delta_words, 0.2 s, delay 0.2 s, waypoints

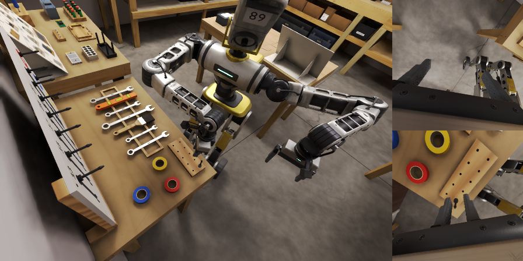R 100 639 380, -13 99 1, 4 0 100, 26. L 413 549 280, 0 100 0, -82 0 58, 110. Base. Camera 760, 12 79 60, 99 -16 0

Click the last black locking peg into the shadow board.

R right 36 down 18 near 18 cw 3 tipright 7 L right 1 tipaway 0 B500500500
